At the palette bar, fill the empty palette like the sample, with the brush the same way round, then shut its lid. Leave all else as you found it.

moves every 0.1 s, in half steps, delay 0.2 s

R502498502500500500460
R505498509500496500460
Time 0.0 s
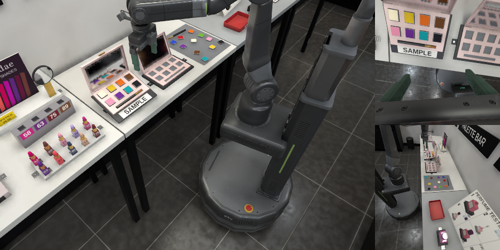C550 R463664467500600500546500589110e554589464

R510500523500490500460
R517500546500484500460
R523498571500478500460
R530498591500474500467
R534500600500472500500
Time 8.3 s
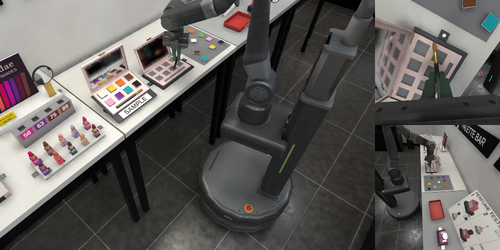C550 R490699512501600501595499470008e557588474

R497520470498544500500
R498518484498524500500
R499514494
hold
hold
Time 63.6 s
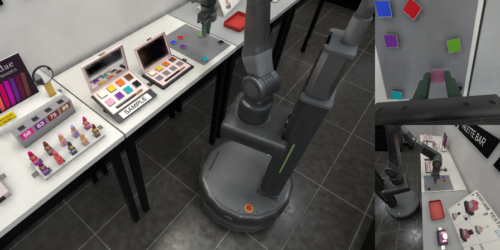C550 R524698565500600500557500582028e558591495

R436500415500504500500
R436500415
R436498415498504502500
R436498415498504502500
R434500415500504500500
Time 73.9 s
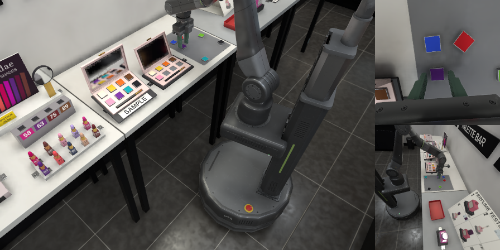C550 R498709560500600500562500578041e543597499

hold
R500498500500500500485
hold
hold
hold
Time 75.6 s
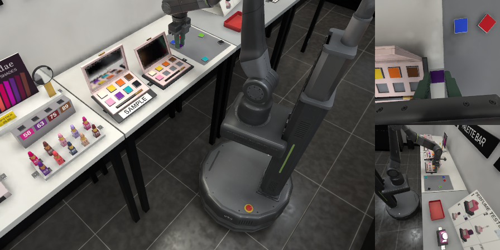C550 R492698537500600501563499577028e551591483

R459502401
R461506407500502500500
R468514424
R475522443498502500500
R487524466
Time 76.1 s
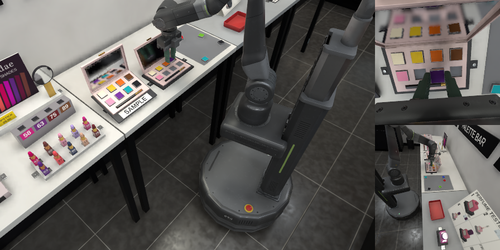C550 R481699511500600501565499576028e550590475

R496520484
R499510496
hold
R500500500500500502500
R502500500
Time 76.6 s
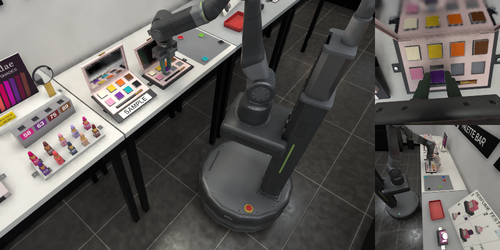C550 R478704505500600500566500575028e547591475

hold
R502498500
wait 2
R502506500
R500514500502500500500
R500514500
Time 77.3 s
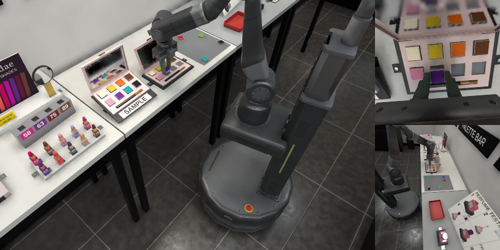C550 R478704505500600500566500575028e547591475

R500510500
hold
hold
hold
hold
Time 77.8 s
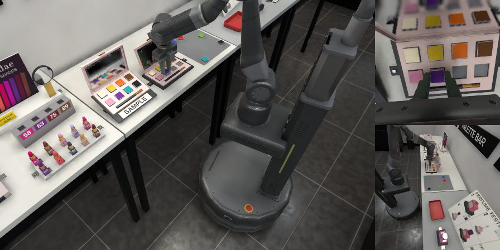C550 R478707505500600501566499575028e545591475

hold
R502500498
hold
R502498500
R502498502
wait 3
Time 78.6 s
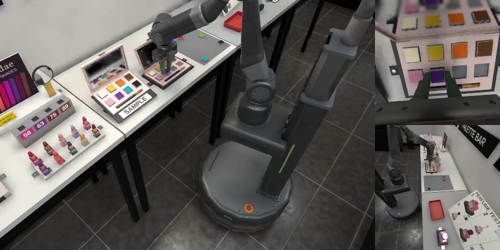C550 R478707505500600501566499575028e545591475

hold
R504498499
R504498497
R502498500
hold
R500500502
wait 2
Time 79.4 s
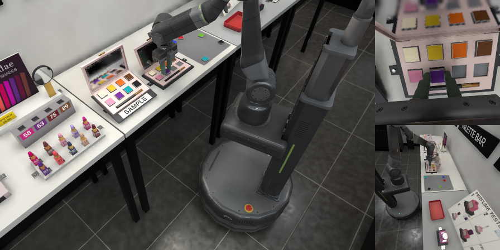C550 R478707505500600501566499575028e545591475

hold
R502506500
R502510500500500500507
R502508500
hold
hold
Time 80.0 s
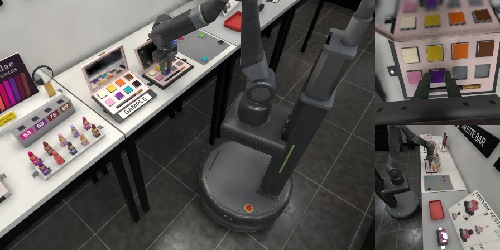C550 R478708505500600501566499575028e544592475

hold
hold
hold
hold
hold
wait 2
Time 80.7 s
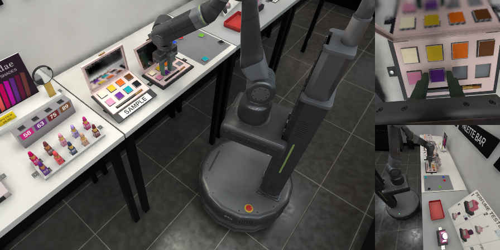C550 R478708505500600501566499575035e544592475

hold
hold
hold
hold
hold
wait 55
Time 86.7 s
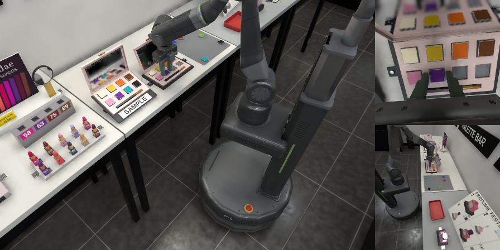C550 R478708505500600501566499575035e544592475

hold
hold
hold
hold
hold
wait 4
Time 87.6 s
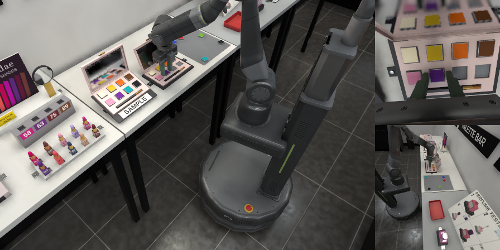C550 R478708505500600501566499575035e544592475

hold
hold
hold
hold
hold
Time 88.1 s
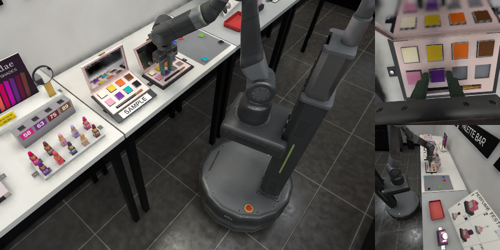C550 R478708505500600501566499575035e544592475

R502486500
R504472501
R522456511500502500500
R542452524500504500506
R567462538500504500500
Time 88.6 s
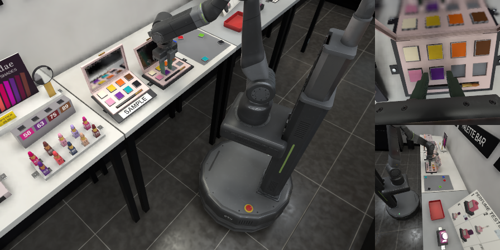C550 R480703506500600501566499575035e548590475

R583480550500506500500
R589492555500508500500
R589498553500508500500
R589500553500508498500
R589502553500508498500
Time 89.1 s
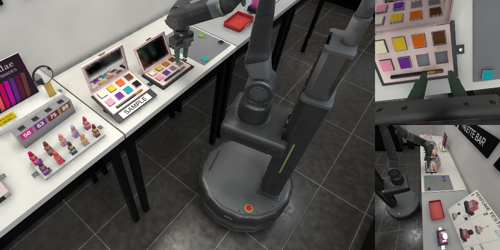C550 R500698518499600500570500571041e563587475

R584506550500506500500
R578510547500506500500
R562516537500506498500
R547522527502504498500
R527524516
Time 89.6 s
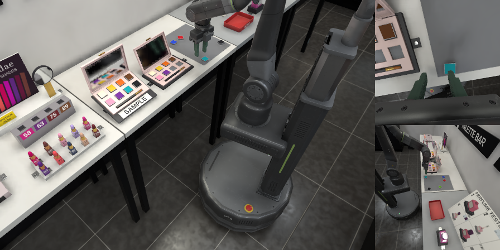C550 R521700531499600499575501567041e570586475

R511520508
R502512502
hold
hold
hold
